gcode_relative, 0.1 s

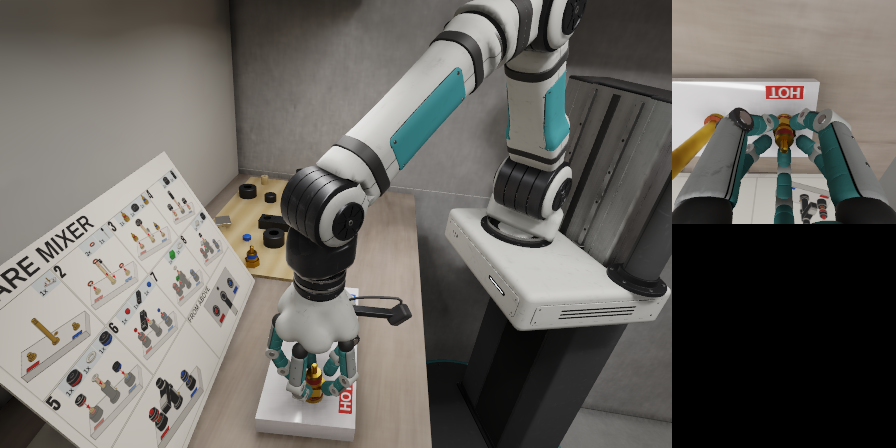R 521 295 69, 0 0 -100, 92 40 0, 32, tips 0 -24 147, 23 -7 146, 14 19 146, -14 20 147, -23 -7 146. Base. Camera 577 654 501, -17 -86 -48, -99 15 7

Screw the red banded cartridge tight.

G91 G1 X0.1 Y0.6 Z-0.1 A0.3 B0.1 C11.4 S31.9
